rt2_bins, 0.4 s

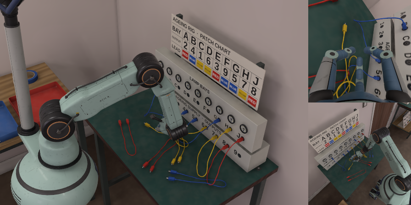R 516 55 845, 31 78 -54, 92 -12 36, 25, tips 0 -20 147, 18 10 146, -18 10 147. Base. Camera -317 -1074 2090, 44 64 -63, 82 -57 0

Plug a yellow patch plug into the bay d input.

0 117 158 116 98 127 211 210 128 128 128 128 128 128 128 128 128 128 128 128
